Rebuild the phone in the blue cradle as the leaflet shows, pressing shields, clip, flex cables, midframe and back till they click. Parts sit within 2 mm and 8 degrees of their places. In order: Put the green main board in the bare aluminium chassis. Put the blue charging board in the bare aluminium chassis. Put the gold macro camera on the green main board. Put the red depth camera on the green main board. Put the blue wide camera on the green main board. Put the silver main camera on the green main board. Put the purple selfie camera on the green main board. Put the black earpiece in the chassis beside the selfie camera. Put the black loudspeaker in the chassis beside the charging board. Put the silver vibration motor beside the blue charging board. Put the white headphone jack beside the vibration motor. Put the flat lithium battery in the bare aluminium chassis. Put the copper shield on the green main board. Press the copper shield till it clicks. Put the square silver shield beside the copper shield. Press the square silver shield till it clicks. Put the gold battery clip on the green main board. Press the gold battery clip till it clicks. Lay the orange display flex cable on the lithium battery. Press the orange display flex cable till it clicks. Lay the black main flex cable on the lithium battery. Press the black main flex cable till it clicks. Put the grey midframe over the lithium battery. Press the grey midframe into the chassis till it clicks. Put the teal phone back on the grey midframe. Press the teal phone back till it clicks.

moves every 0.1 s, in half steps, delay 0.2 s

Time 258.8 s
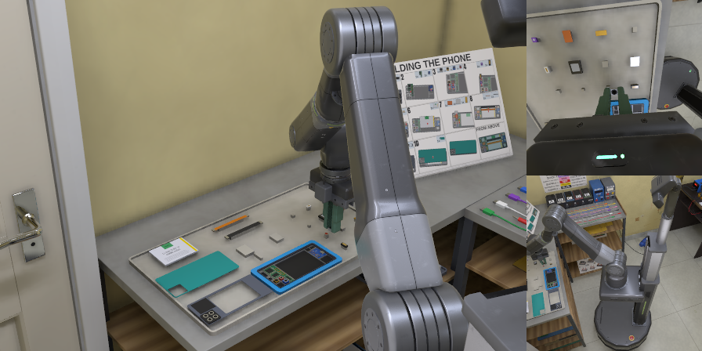C529 R542710561500600501564501423012e540582500

R440498412
R440500412
R441502413500500500500
R443504414
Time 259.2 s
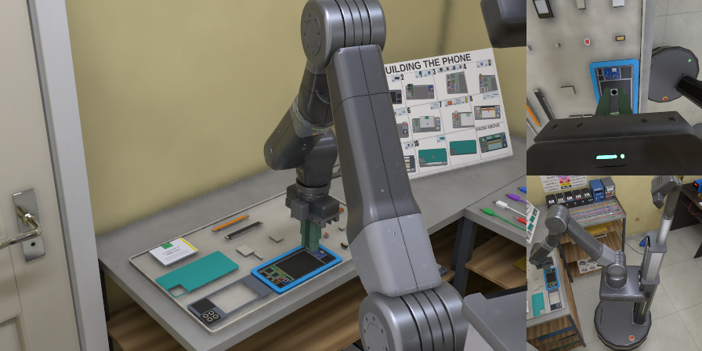C529 R528710542500600500564500423012e532575489

R447508420
R460514442
R477518465
R491512484
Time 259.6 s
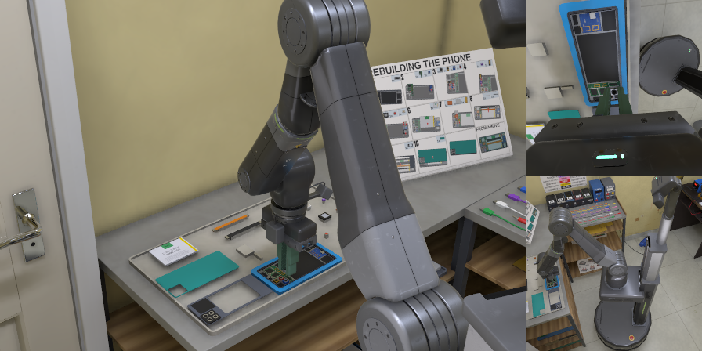C529 R517712526500600500564500423012e525572482

hold
R501498498
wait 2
R501502498
R499506497
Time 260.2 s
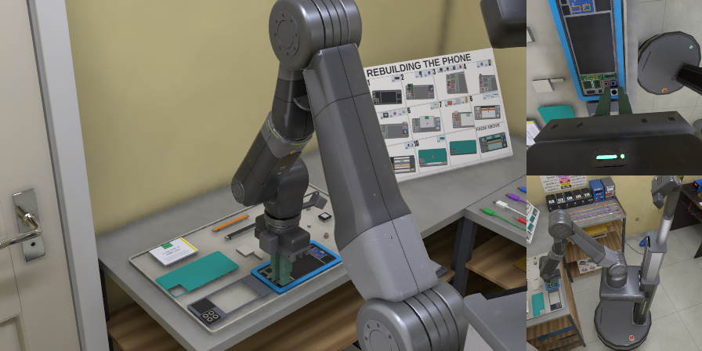C529 R516714524500600500564500423012e524573482

R499508497
R500506500500498500506
hold
hold
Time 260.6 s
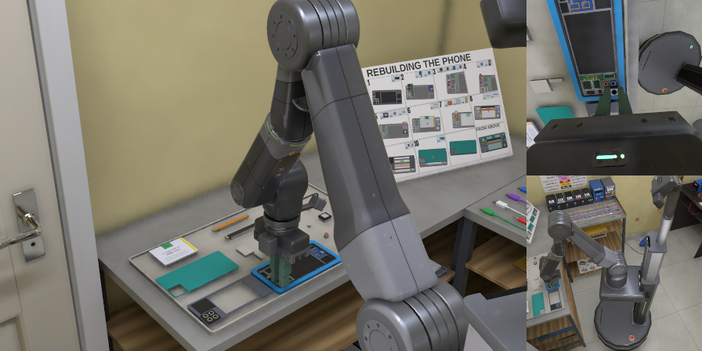C529 R516715524500600500564500424012e523574483

hold
hold
hold
hold
hold
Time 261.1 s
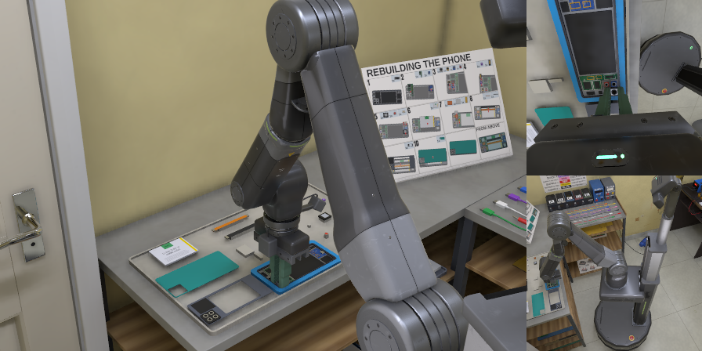C529 R516715524500600500565500424018e523574483

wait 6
R503498499
hold
hold
hold
R501494498
R503490499
R506486511
R511482528
